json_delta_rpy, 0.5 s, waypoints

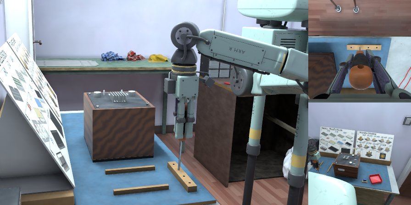R 551 230 144, -1 0 -100, -4 100 0, 33. Base. Camera 868 1120 441, -25 -94 -24, -97 25 4

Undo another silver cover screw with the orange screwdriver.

{"arm": {"position": {"x": 0.0, "y": 0.1, "z": -0.1}, "rotation": {"roll": 0.1, "pitch": -0.6, "yaw": 0.0}, "grip": 0.00}, "base": {"forward": -0.1, "left": 0.1, "turn_left": 0.0}}
